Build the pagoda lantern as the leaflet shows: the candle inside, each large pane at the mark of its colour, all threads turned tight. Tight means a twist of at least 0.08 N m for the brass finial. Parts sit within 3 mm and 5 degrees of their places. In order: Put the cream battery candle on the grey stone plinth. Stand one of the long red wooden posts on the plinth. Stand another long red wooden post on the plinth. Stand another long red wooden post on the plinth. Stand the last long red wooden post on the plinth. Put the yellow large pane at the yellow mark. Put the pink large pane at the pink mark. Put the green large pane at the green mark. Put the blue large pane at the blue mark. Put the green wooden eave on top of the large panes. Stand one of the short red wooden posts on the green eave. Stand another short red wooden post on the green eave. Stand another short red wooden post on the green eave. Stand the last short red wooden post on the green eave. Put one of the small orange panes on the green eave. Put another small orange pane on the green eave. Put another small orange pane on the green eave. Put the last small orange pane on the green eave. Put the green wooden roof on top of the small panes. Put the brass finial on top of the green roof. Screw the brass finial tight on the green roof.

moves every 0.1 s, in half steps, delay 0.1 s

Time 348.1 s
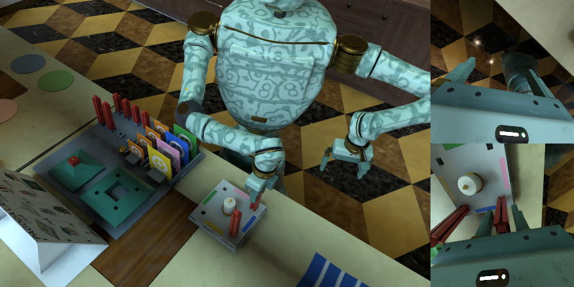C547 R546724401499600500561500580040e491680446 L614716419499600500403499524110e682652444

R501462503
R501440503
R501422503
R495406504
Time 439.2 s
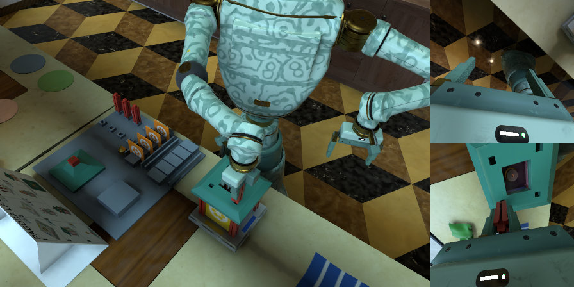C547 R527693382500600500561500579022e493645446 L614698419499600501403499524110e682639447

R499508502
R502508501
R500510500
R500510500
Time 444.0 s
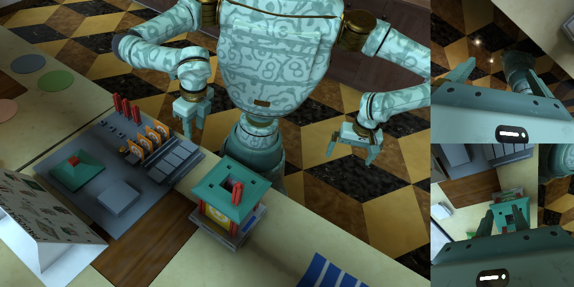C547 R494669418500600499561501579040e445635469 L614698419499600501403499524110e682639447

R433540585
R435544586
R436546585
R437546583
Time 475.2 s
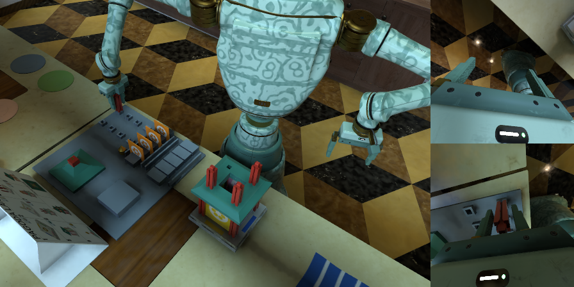C547 R414738518500600500561500579040e434629562 L614698419499600500403499524110e682639447

hold
hold
hold
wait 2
R500480500
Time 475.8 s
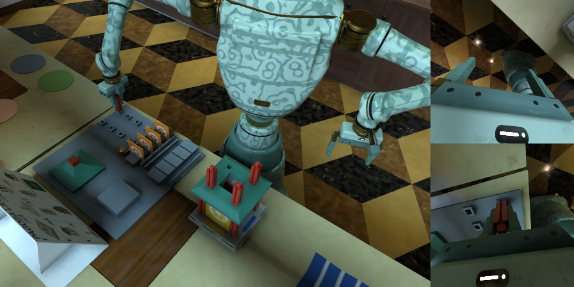C547 R414738518500600500561499579022e434629562 L614698419499600500403499524110e682639447

R504462498
R518452481
R536450462
R554452443e500494500
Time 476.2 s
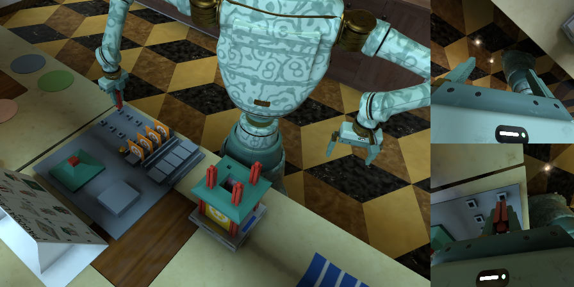C547 R417730515500600500561500579022e436626565 L614698419499600500403499524110e682639447

R565456431e492502490
R570460424
R571462425
R571464425
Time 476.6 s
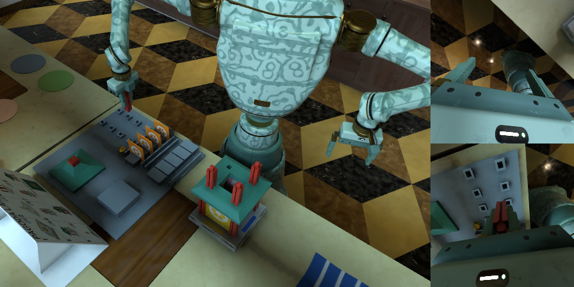C547 R430721501500600500561500579022e435626563 L614698419499600500403499524110e682639447

R573464426
R573466426
R573466426
R574466425
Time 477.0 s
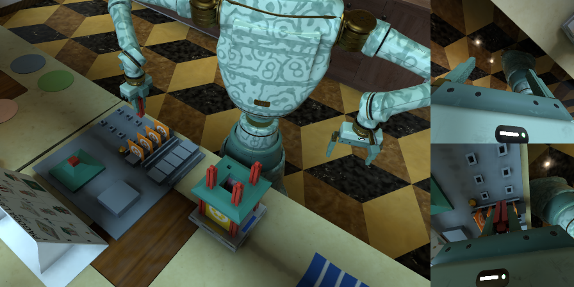C547 R447712483500600500561500579022e427629547 L614698419499600500403499524110e682639447

R576466426
R576468426
R576468426
R575468428e498516387
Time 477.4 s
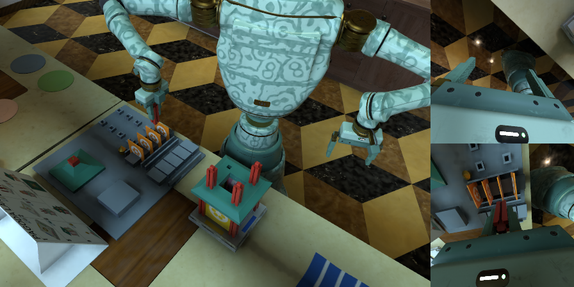C547 R461706469500600500561500579022e424634532 L614698419499600500403499524110e682639447

R577468427e506502380
R579470428e514500381
R579470428e526500382
R578472430e534496387
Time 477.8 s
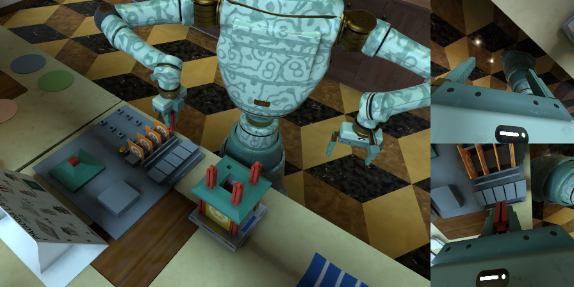C547 R478700454499600501561500579022e425636507 L614698419499600501403499524110e682639447

R578472430e541488392
R578472430
R579472428
R581476429499500497500
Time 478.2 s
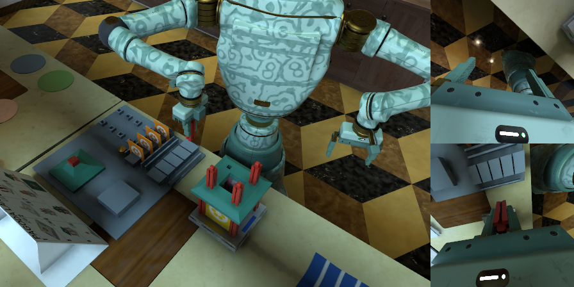C547 R494694439499600501561500579022e434633483 L614698419499600501403499524110e682639447

R581478429
R581480429
R580482431
R568490440
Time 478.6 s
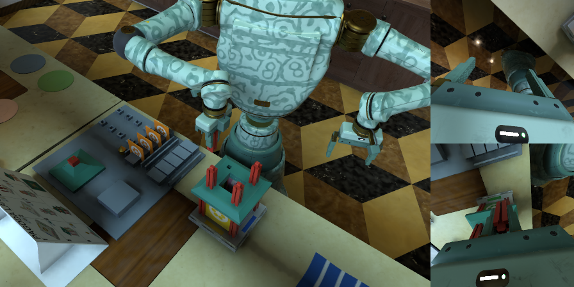C547 R514689422499600501561499579022e453630461 L614698419499600500403499524110e682639447

R556498451
R536508469498498499500
R520514482
R507510493
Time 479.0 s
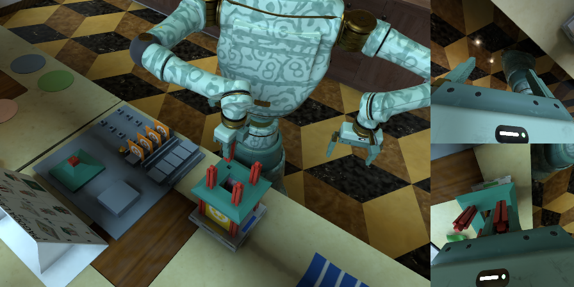C547 R523690414499600501560500580022e462631455 L614698419499600501403499524110e682639447

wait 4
R499500502
hold
hold
hold
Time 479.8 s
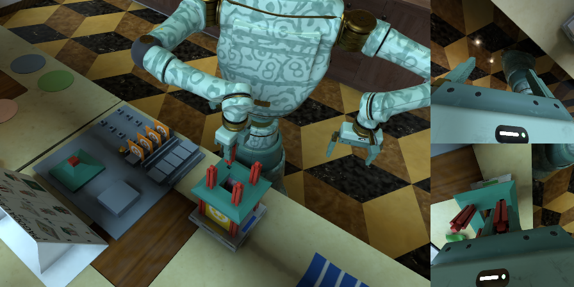C547 R523690414500600501560500580022e462631455 L614698419499600501403499524110e682639447

R499502502
R499506502
R500508500
R500508500500502500500
R500510500
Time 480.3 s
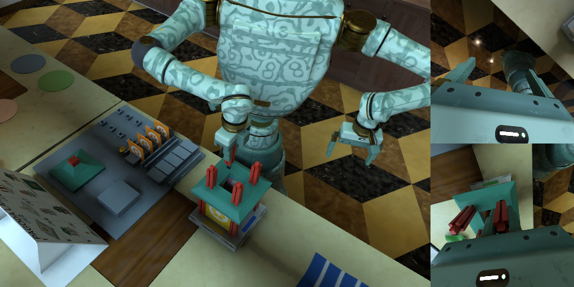C547 R523692414500600501560500580022e462632455 L614698419499600501403499524110e682639447

R499510502
R499510502
R500508500
R502508501
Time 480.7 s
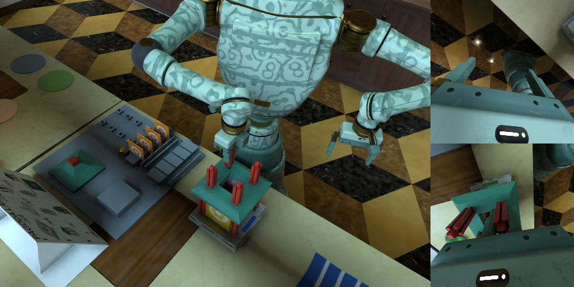C547 R522694414500600501561500579022e462633455 L614698419499600501403499524110e682639447

R501510503
R499512502
R499510502
R499506502
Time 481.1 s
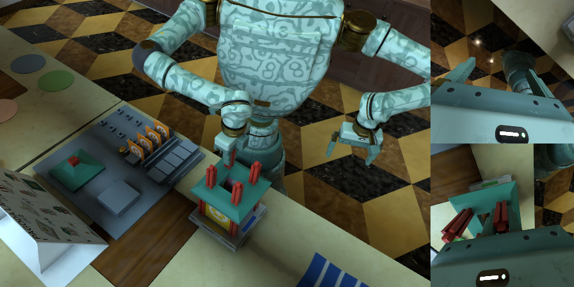C547 R523696414500600500561500579022e462635455 L614698419499600501403499524110e682639447

hold
R500500500
hold
hold
R499500502500500500518
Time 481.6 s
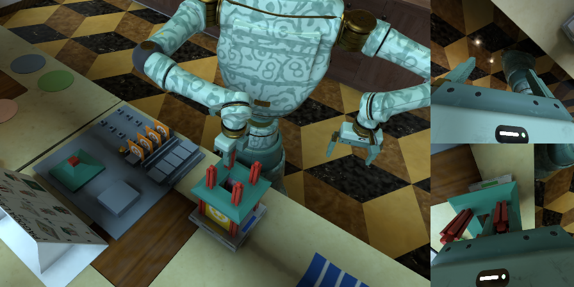C547 R523697414500600501561500579022e462635455 L614698419499600501403499524110e682639447

hold
hold
hold
hold
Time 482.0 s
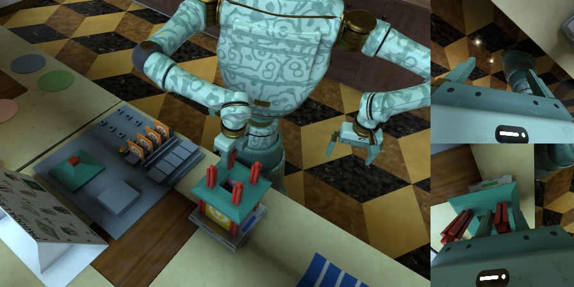C547 R522697414500600501561500579040e462635455 L614698419499600501403499524110e682639447

hold
R502482501
R502462501
R502438501
R499422502
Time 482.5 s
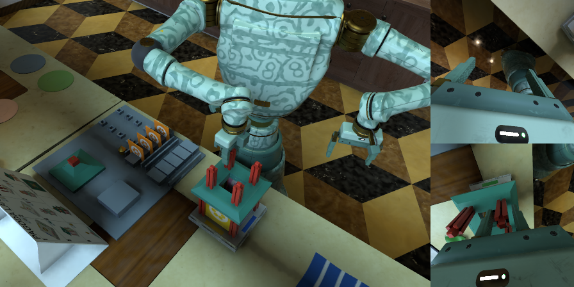C547 R523690414500600500561500579040e462630455 L614698419499600501403499524110e682639447

R495408504
R487406508
R461426521
R433458536500500500481e439482545
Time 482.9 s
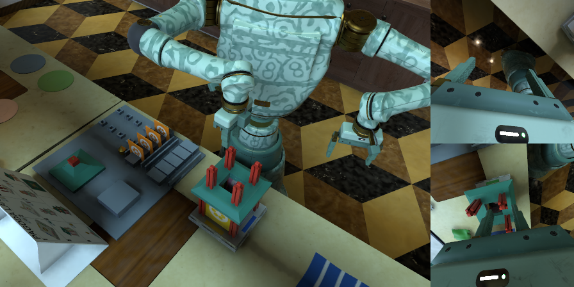C547 R521673415500600500561500579040e461620456 L614698419499600501403499524110e682639447

R416494544
R412522546
R415542546
R418550545
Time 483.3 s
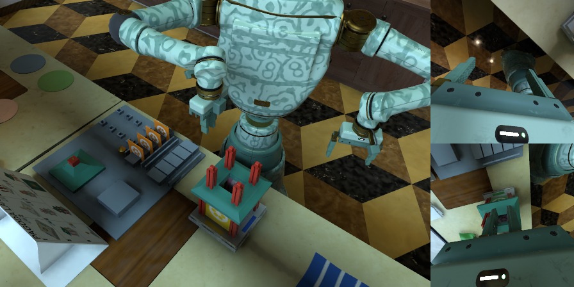C547 R501674425500600500561500579021e444622470 L614698419499600501403499524110e682639447

R418554545
R420556545
R423558541
R424560540
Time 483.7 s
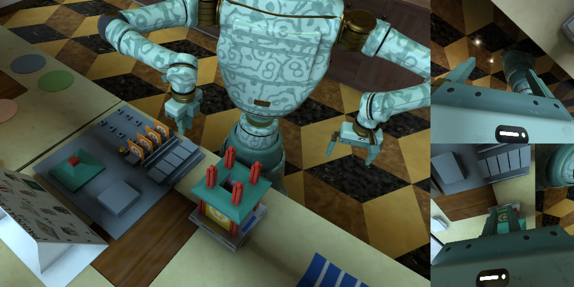C547 R486685433500600500561500579021e435628482 L614698419499600501403499524110e682639447

R425560541
R425562541
R427562539
R427564539
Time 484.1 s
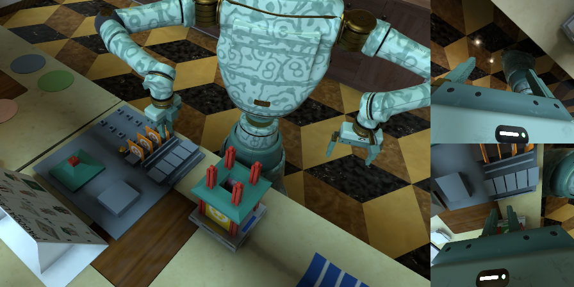C547 R471698441501600500561499579021e427635498 L614698419499600501403499524110e682639447

R428564537
R428564537
R429566539
R432564538499500502500
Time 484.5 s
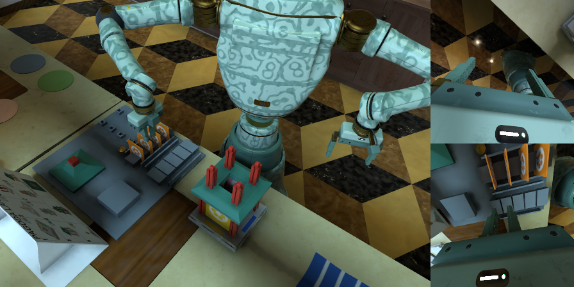C547 R455712449501600501561499579021e425639511 L614698419499600501403499524110e682639447

R441556532
R451546525
R466532518
R479520512
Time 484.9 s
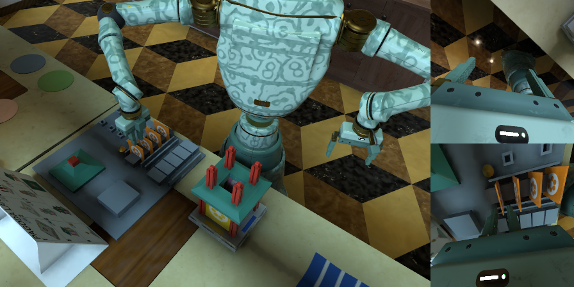C547 R443724455501600501561499579021e424640519 L614698419499600501403499524110e682639447

R488508506
R496502502
hold
hold
hold
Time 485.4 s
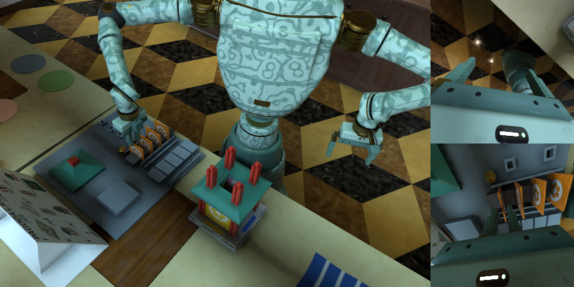C547 R441726456500600500561499579021e424640521 L614698419499600501403499524110e682639447

hold
R503498499
hold
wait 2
R500512500
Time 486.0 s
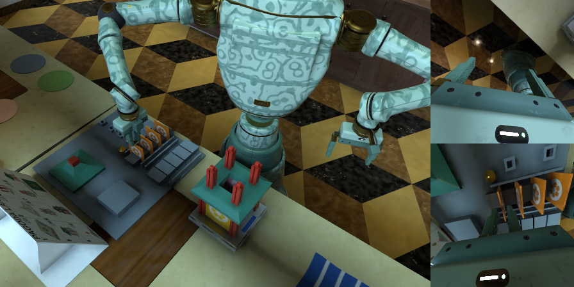C547 R442725456500600500561499579021e424640520 L614698419499600501403499524110e682639447

R500526500
R499542502502500501500
R499552502
R501550503
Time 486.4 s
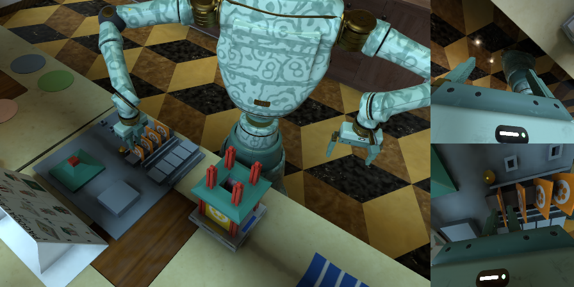C547 R442732456500600501561499579021e424642519 L614698419499600500403499524110e682639447

R502540501
R500524500
R500512500
hold
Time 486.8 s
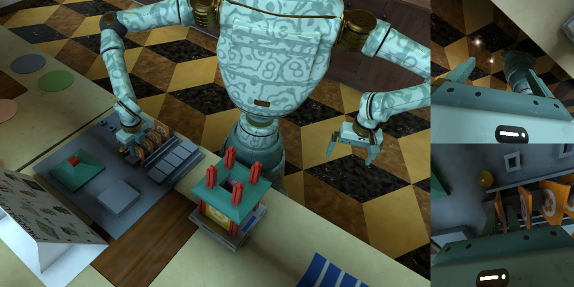C547 R442740456500600501561499579021e425646516 L614698419499600501403499524110e682639447

hold
R500498500500500500479
hold
hold
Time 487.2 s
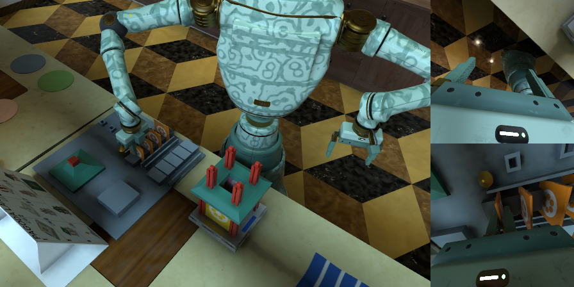C547 R442740456500600501561499579003e425646516 L614698419499600501403499524110e682639447

hold
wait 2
R502482501
R502462501
R503438499
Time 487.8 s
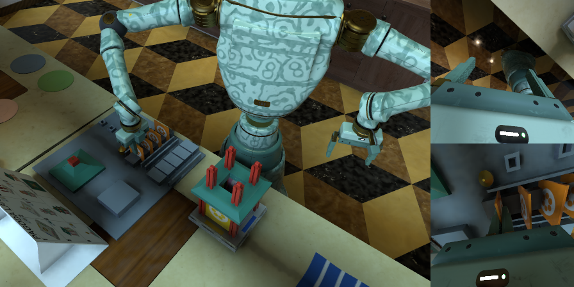C547 R442737456500600501561499579003e425646516 L614698419499600501403499524110e682639447

R507422497
R517408485
R530404474
R542408464
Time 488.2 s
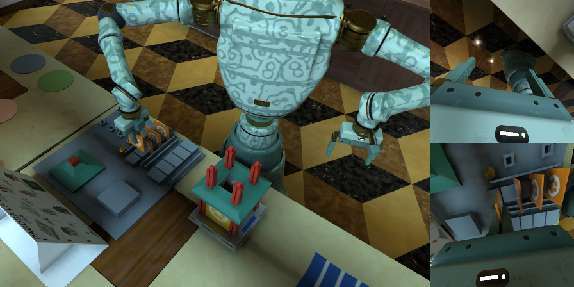C547 R444720454500600501561500579003e424641520 L614698419499600500403499524110e682639447

R550414457
R556418451e504484445
R561422447e508480432
R564428447
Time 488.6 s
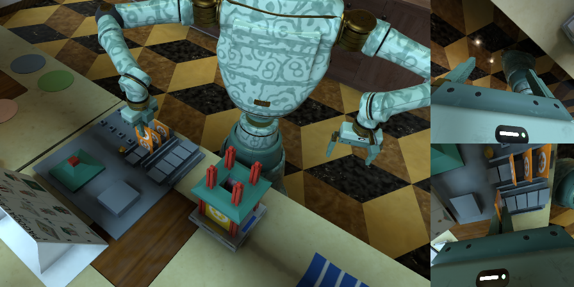C547 R455702445500600501561500579003e424638512 L614698419499600500403499524110e682639447

R566434444
R567436442
R568438440
R571442440
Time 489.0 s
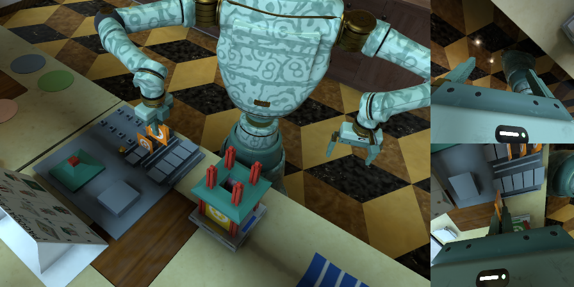C547 R469688433499600501561499579003e428633496 L614698419499600500403499524110e682639447

R572446438498500499500
R572448438
R572452438
R573454436
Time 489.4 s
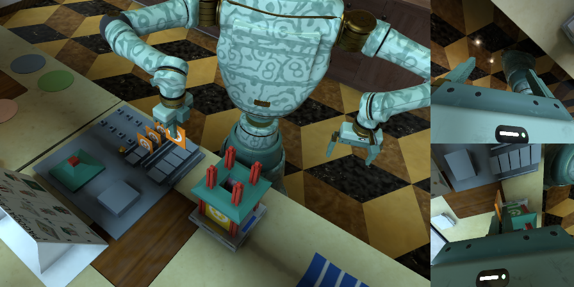C547 R484677420499600501561500579003e437627478 L614698419499600500403499524110e682639447

R576456433
R578460433
R578468433
R578474430
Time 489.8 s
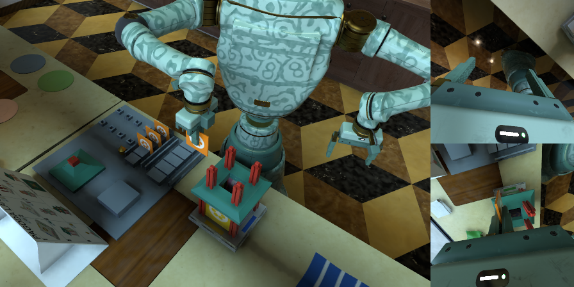C547 R502667404499600501561499579003e457619459 L614698419499600500403499524110e682639447

R577482432
R567498442
R551514455
R529524472
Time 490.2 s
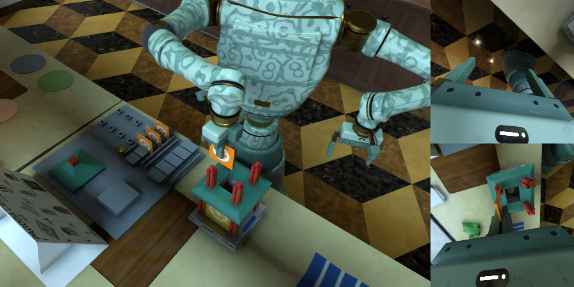C547 R516667391499600501561500579003e475619450 L614698419499600501403499524110e682639447

R512524486
R502516497
hold
hold
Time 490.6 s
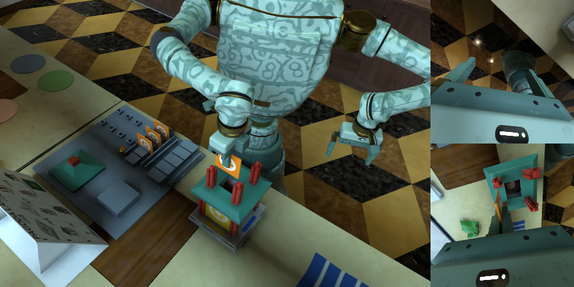C547 R518670389499600500561500579003e477621449 L614698419499600501403499524110e682639447

hold
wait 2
R497500501
hold
hold
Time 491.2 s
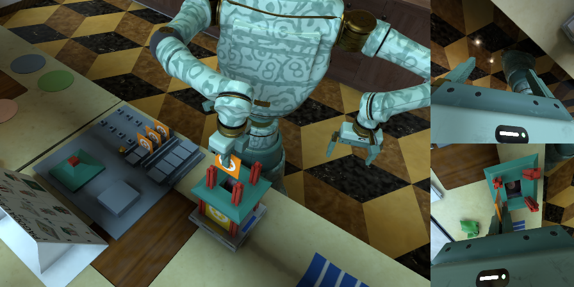C547 R518670389499600500561500579003e476621449 L614698419499600501403499524110e682639447

hold
R499500502
R499504502
R499510502
R499510502500498500500
R499510502
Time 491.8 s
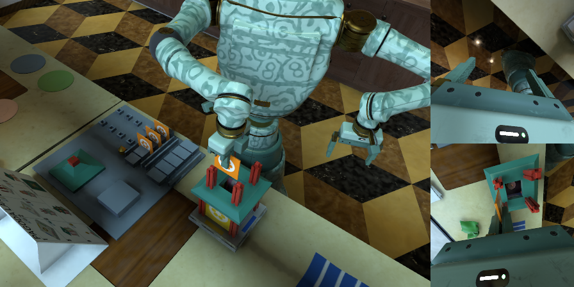C547 R517672389499600500561500579003e476622449 L614698419499600501403499524110e682639447

R499508502
R499510502
R500510500
R502510501
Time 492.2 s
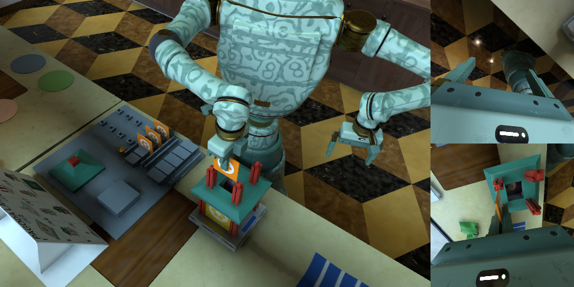C547 R517674389499600500560500580003e476624449 L614698419499600501403499524110e682639447

R502510501
R499510502
R499510502
R499508502
